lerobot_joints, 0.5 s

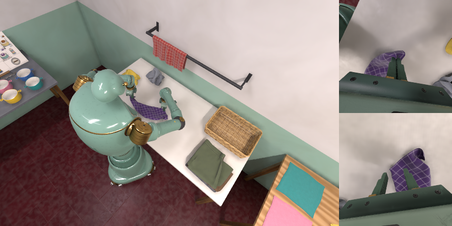R joints 62 19 -78 84 91 -104 -24, 467 -74 64, 1 0 -100, -87 -49 -1, 43. L joints 44 45 -60 126 100 -126 -129, 341 187 116, -1 1 -100, 88 48 0, 2. Torso joints 368. Base. Camera -155 -552 1288, 43 29 -86, 64 -77 6
{"right_j1.pos": 61.9, "right_j2.pos": 19.1, "right_j3.pos": -78.0, "right_j4.pos": 84.1, "right_j5.pos": 91.1, "right_j6.pos": -104.5, "right_j7.pos": -24.2, "right_grip.pos": 40, "left_j1.pos": 43.5, "left_j2.pos": 44.6, "left_j3.pos": -60.5, "left_j4.pos": 125.7, "left_j5.pos": 100.0, "left_j6.pos": -126.0, "left_j7.pos": -128.8, "left_grip.pos": 2, "t1.pos": 368.3, "forward.pos": 0.0, "left.pos": 0.0, "turn_left.pos": 0.0}

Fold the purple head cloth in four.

{"right_j1.pos": 59.2, "right_j2.pos": 15.9, "right_j3.pos": -78.8, "right_j4.pos": 79.6, "right_j5.pos": 86.6, "right_j6.pos": -100.7, "right_j7.pos": -26.4, "right_grip.pos": 40, "left_j1.pos": 43.5, "left_j2.pos": 44.6, "left_j3.pos": -60.5, "left_j4.pos": 125.7, "left_j5.pos": 100.0, "left_j6.pos": -126.0, "left_j7.pos": -128.7, "left_grip.pos": 0, "t1.pos": 368.3, "forward.pos": 0.0, "left.pos": 0.1, "turn_left.pos": 0.0}
